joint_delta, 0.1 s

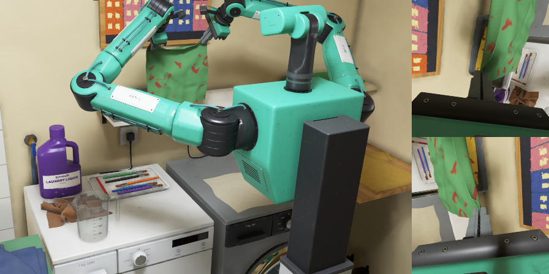R joints 122 24 -89 95 84 -78 -20, 646 -15 627, 66 18 -73, 74 1 67, 2. L joints 99 42 -59 104 73 -93 -38, 648 196 615, 67 -17 -72, -73 1 -68, 2. Torso joints 791. Base. Camera -997 898 991, 80 -46 -38, -48 -88 5

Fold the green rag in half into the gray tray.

R496471495466494509497502 L492515503484498516471498 B500500500
